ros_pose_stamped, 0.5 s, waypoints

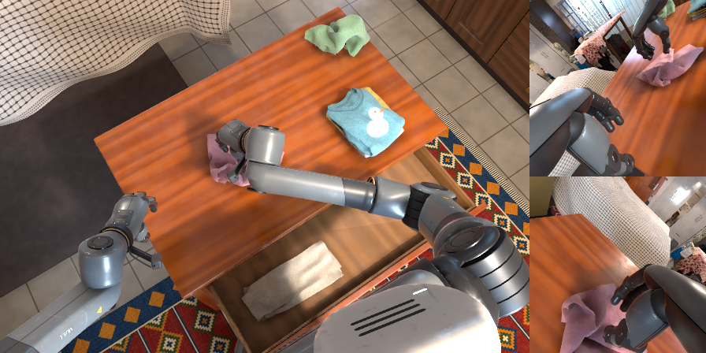R 572 -76 844, 0 -1 -100, 98 18 0, 31, tips 17 23 123, 26 71 125, 6 71 124, -15 71 121. L 505 181 887, 7 -4 -100, -84 54 -8, 44, tips 17 -16 123, 26 -77 125, 6 -77 125, -15 -77 121. Base. Camera 144 73 1834, 32 -17 -93, -50 -86 -1
right_pose: {position: {x: 0.5724, y: -0.0761, z: 0.8443}, orientation: {x: 0.639, y: 0.770, z: -0.003, w: 0.002}}
right_gripper: {position: 0.0311}
right_thumb: {thumb_x: 0.0168, thumb_y: 0.0232, thumb_z: 0.1234}
right_index: {index_x: 0.0257, index_y: 0.0706, index_z: 0.1249}
right_middle: {middle_x: 0.0056, middle_y: 0.0708, middle_z: 0.1244}
right_ring: {ring_x: -0.0147, ring_y: 0.0711, ring_z: 0.1212}
left_pose: {position: {x: 0.5046, y: 0.1810, z: 0.8866}, orientation: {x: -0.480, y: 0.876, z: -0.035, w: 0.022}}
left_gripper: {position: 0.0442}
left_thumb: {thumb_x: 0.0168, thumb_y: -0.0162, thumb_z: 0.1234}
left_index: {index_x: 0.0263, index_y: -0.0771, index_z: 0.1248}
left_middle: {middle_x: 0.0056, middle_y: -0.0767, middle_z: 0.1248}
left_ring: {ring_x: -0.0153, ring_y: -0.0774, ring_z: 0.1210}
base: {forward: 0.0000, left: 0.0000, turn_left: 0.000}

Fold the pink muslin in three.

right_pose: {position: {x: 0.5643, y: -0.1052, z: 0.8580}, orientation: {x: 0.696, y: 0.718, z: -0.002, w: 0.002}}
right_gripper: {position: 0.0355}
right_thumb: {thumb_x: 0.0168, thumb_y: 0.0217, thumb_z: 0.1234}
right_index: {index_x: 0.0257, index_y: 0.0725, index_z: 0.1249}
right_middle: {middle_x: 0.0056, middle_y: 0.0726, middle_z: 0.1244}
right_ring: {ring_x: -0.0148, ring_y: 0.0730, ring_z: 0.1212}
left_pose: {position: {x: 0.5046, y: 0.1396, z: 0.8746}, orientation: {x: -0.458, y: 0.888, z: -0.031, w: 0.018}}
left_gripper: {position: 0.0417}
left_thumb: {thumb_x: 0.0168, thumb_y: -0.0174, thumb_z: 0.1235}
left_index: {index_x: 0.0263, index_y: -0.0761, index_z: 0.1248}
left_middle: {middle_x: 0.0056, middle_y: -0.0766, middle_z: 0.1249}
left_ring: {ring_x: -0.0154, ring_y: -0.0768, ring_z: 0.1209}
base: {forward: 0.0001, left: 0.0000, turn_left: 0.000}
